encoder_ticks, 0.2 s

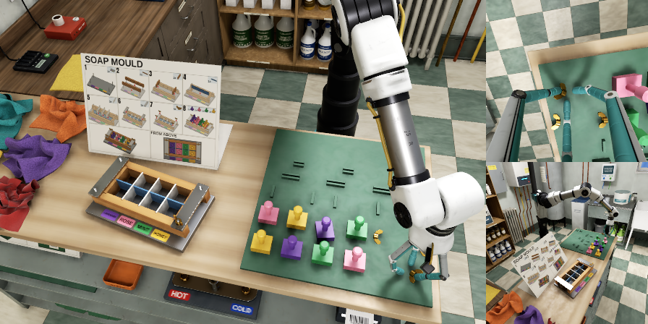R joints -60 138 -5 66 -20 47 -19, 569 -544 23, 0 0 -100, -99 13 0, 26, tips 0 -19 199, 17 10 200, -16 10 199. Torso joints 397. Base. Camera 622 -1063 914, -49 42 -76, 70 71 -6
1366,3617,1993,2800,1819,2586,1834,26,0,-19,199,17,10,200,-16,10,199,397,0,0,2048

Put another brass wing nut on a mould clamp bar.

1395,3610,1978,2835,1803,2574,1842,25,0,-19,200,16,10,200,-17,10,200,397,0,0,2048
